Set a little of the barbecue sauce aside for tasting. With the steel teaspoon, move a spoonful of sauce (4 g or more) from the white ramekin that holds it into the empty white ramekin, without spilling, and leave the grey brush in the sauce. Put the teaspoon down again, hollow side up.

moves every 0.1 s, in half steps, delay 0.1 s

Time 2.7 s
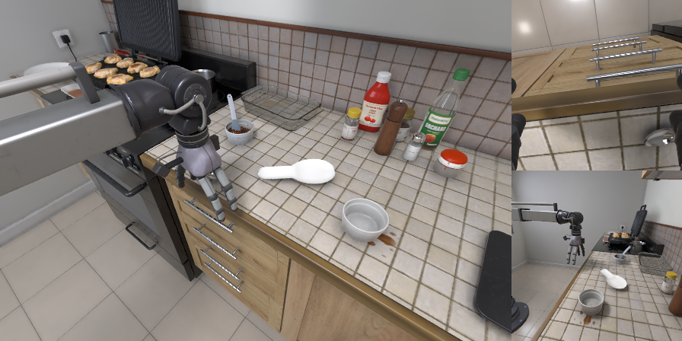C541 R472606352500600500427500568126t518426647i518574647m482574647r482426647e454545334

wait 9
R501500504
R503500521504498496500t500506500i500494500m500494500r500506500
R508500544510496493500t500511500i500489500m500489500r500511500
R512498570516492491500t500510503i500485504m500485504r500515504
R517496593519490488500t500499499i500501499m500501499r500499499
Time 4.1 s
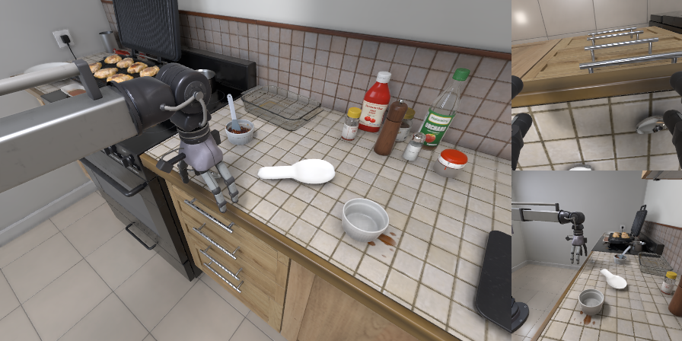C541 R474606361505600507425499566112t518436647i518564648m482564648r482436648e454545338

R518494603521488484500t500499499i500499499m500499499r500501499
R518490603523488484500i500501498m500501498r500499498
R518486600523490484500t500504500
R518486600522490485500t500515502i500479502m500479502r500521502
R518484600522490485500t500502500i500499500m500499500r500501500
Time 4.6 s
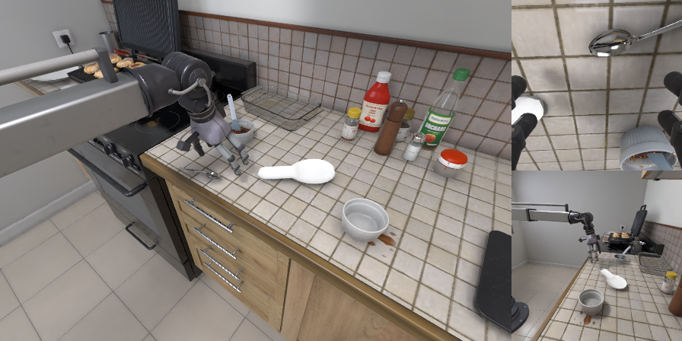C541 R479603389517595528418498557105t518438647i518560647m482560647r482440647e453545353

R520480599522490485500i500503499m500503499r500497499
R517478598522490485500
R517476598522490485500
R517474596522490485500
R517472593520490487500
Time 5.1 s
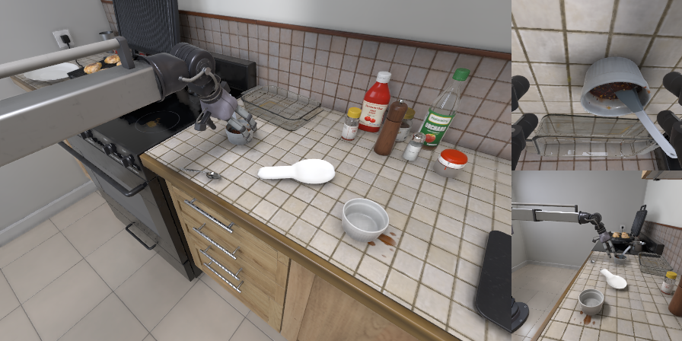C541 R484598414525586546413498550109t518437647i518562647m482562647r482438647e453545365

R515476576516490488500
R510482553512494492500
R506488530507498496500
hold
hold
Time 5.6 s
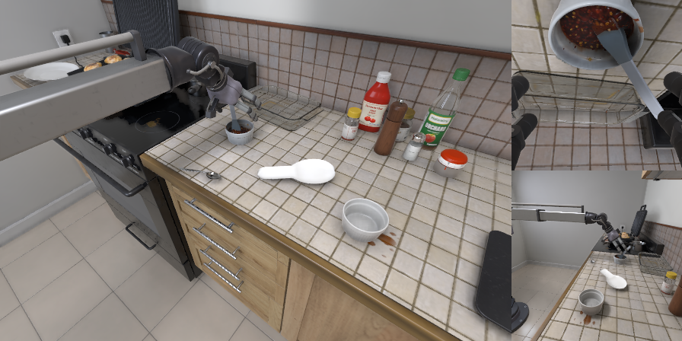C541 R487593430528578556411500545109t518437647i518563647m482563647r482437647e455545376

hold
R501502499
R500514500e501514499
R500532500e500532500
R500546500e501542501
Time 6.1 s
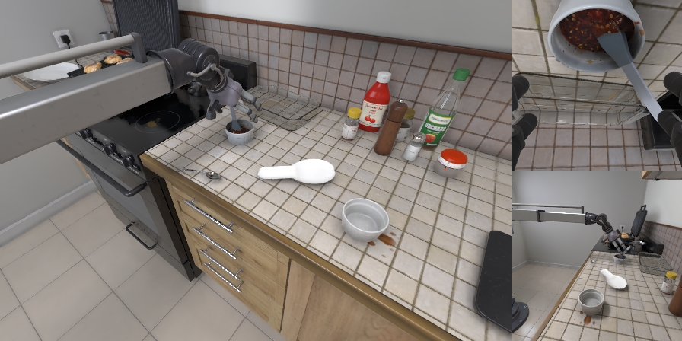C541 R487595430528578556411500545109t518437647i518563647m482563647r482437647e455546375

R500554500e504544504
R500556500e503544506
R500554500e503544503
R500550500e500542500
R500540500e497544494
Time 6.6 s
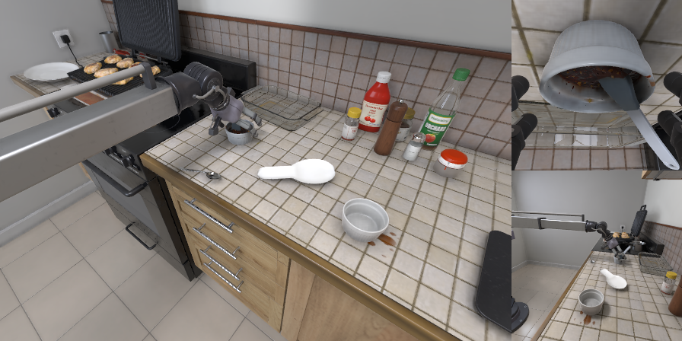C541 R487608430527579555411500545109t518437647i518563647m482563647r482437647e455558376

R500524500e497528494
hold
hold
hold
R500500500
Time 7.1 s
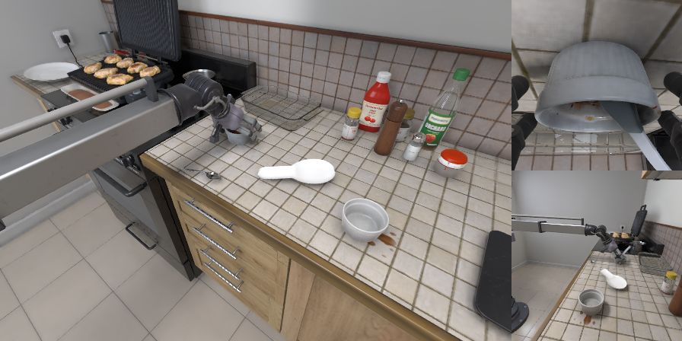C541 R487612430528578556411500545109t518437647i518563647m482563647r482437647e455564375

Rt500503500i500499500m500499500r500501500
Rt500508500i500493500m500493500r500507500
Rt500513500i500488500m500488500r500512500
Ri500488500m500488500r500512500
Ri500488500m500488500r500512500
Rt500503500i500495500m500495500r500505500
Rt500503500i500495500m500499500r500501500
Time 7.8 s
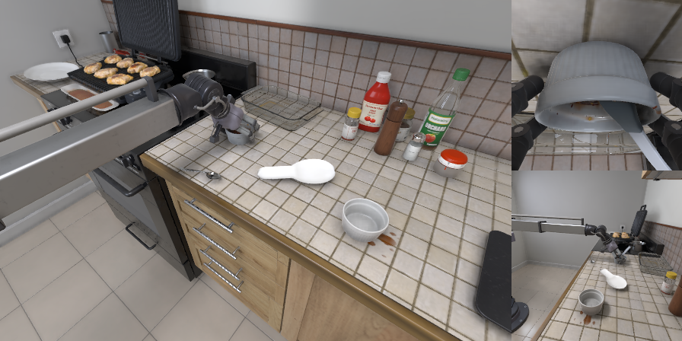C541 R487612430528578556411500545084t518450647i518550646m482550646r482450646e455564375

Rt500498500i500498500m500498500r500502500
Ri500492500m500492500r500508500
Rt500502501i500487500m500486500r500514500
Rt500505501i500485500m500484500r500517500
Ri500486499
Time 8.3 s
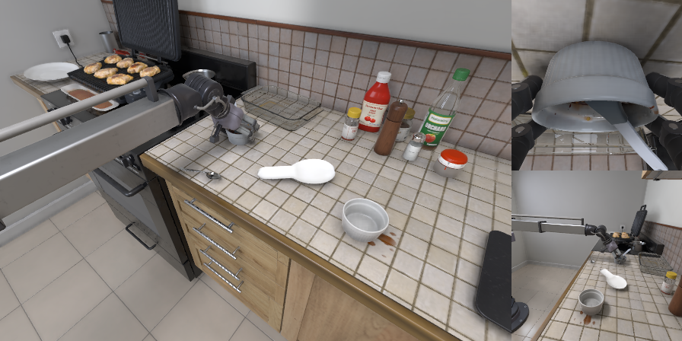C541 R487612430528578556411500545079t518450647i518545647m482547647r482450646e455564375

hold
Ri500488499
Rm500488499
hold
hold
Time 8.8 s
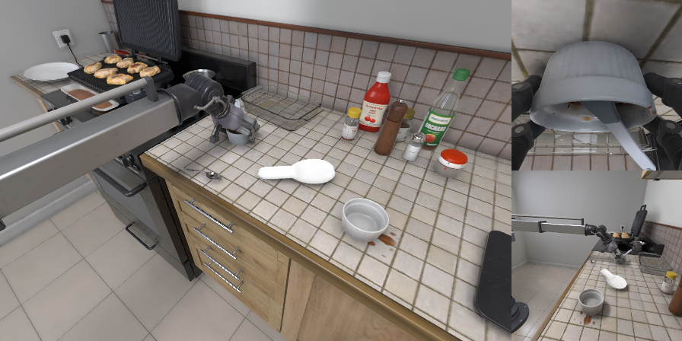C541 R487612430528578556411500545078t518450647i518544647m482546647r482449647e455564375

R496500496
R489500491
R484500485
R481500482
R478500479
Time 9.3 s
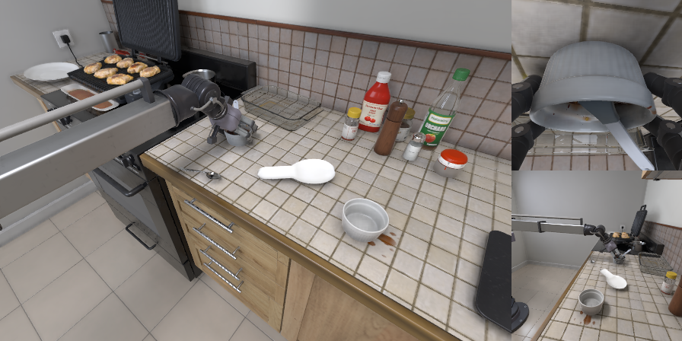C541 R485612428528578556411500545078t518450647i518544647m482546647r482449647e453564374

R480500481
R484500485
R488500490t500504500i500491500m500491500r500513500
Rt500501500i500497500m500497500r500505500
R499500499t500499500i500501500m500501500r500499500
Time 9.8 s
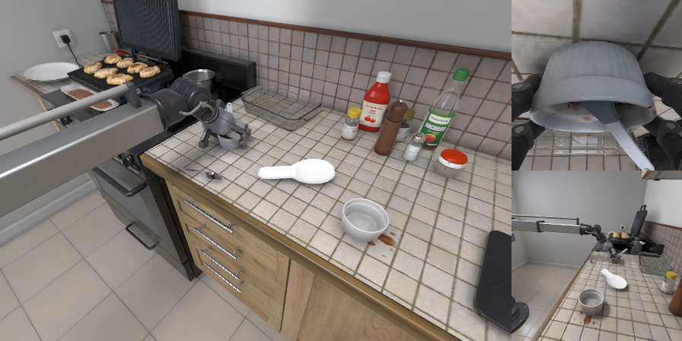C541 R480612423528578556411500545078t518450647i518544647m482546647r482449647e448564369

R500500500t500498500i500501500m500501500r500499500
Rt500498500i500502500m500502500r500498500
Rt500497500i500502500m500502500r500498500
Rt500495500i500507500m500507500r500494500
Rt500493499i500513500m500511500r500492500
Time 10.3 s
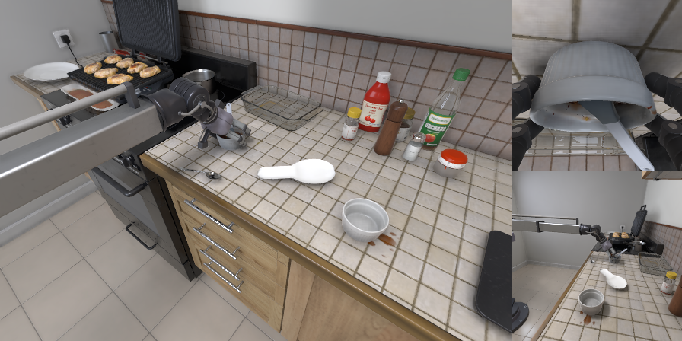C541 R480612423528578556411500545084t518447647i518547647m482549647r482446646e447564369

Rr500494500
Rr500499500
Rt500499500r500501500
hold
hold
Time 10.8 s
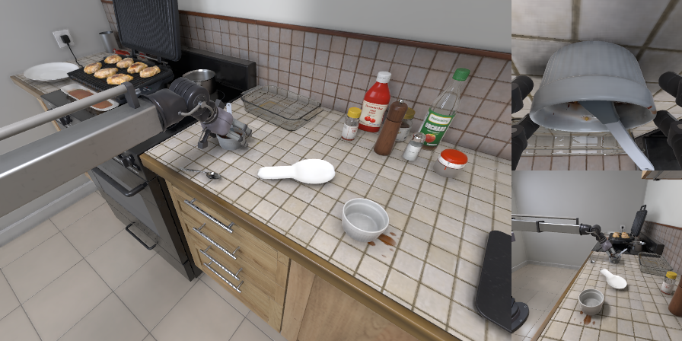C541 R480612423528578556411500545102t518440647i518559647m482559647r482441647e447564369

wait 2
R500494500
R500482500e500482500
R500464500e500468497
R500454500e500458497
R500454500e500456497
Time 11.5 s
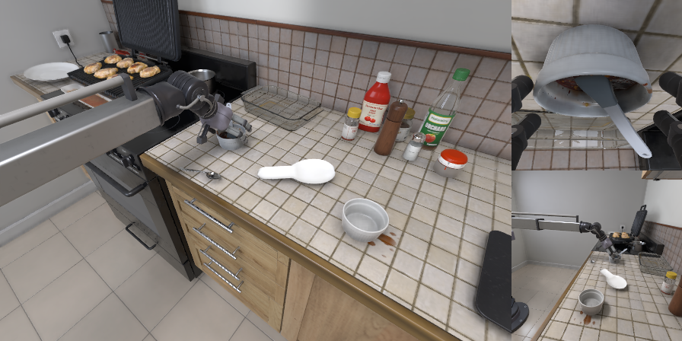C541 R480605423528578556411500545102t518440647i518559647m482559647r482441647e447558369

R500464500e500464500
R500480500e500480500
hold
hold
hold
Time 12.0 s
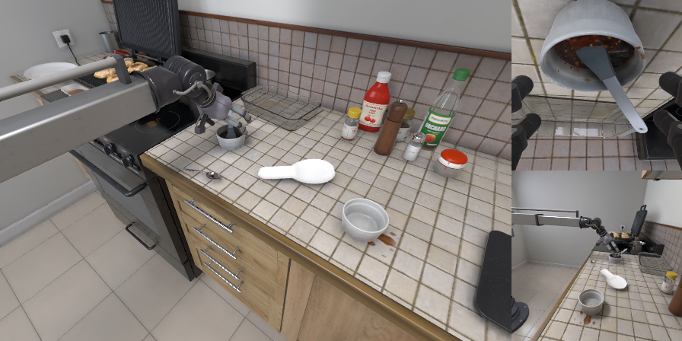C541 R480601423528578556411500545102t518440647i518559647m482559647r482441647e448553369

hold
R493500490503504503500t500505500i500497500m500497500r500504500
R484500479504512507500t500511500i500491500m500491500r500510500
R476502468505520512500t500512500i500489500m500488500r500512500
R472502463506524516500t500509500i500489500m500488500r500512499
R471504459506526519500t500505500i500488496m500488495r500512494
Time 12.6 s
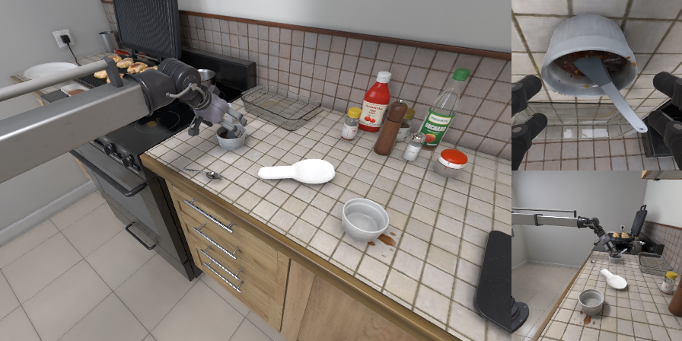C541 R477601419529578556415494552086t518450647i518552647m482552647r482449646e444553365

R471504459506528519500t500503500i500488491m500488490r500513489
R472504463506528519500t500504498i500488486m500488485r500513486
R472504463505528520500t500506494i500489487m500489488r500511489
R473506465503526519500t500508490i500490492m500490493r500510494
R475506466503526519500t500510487i500489497m500490498r500510498
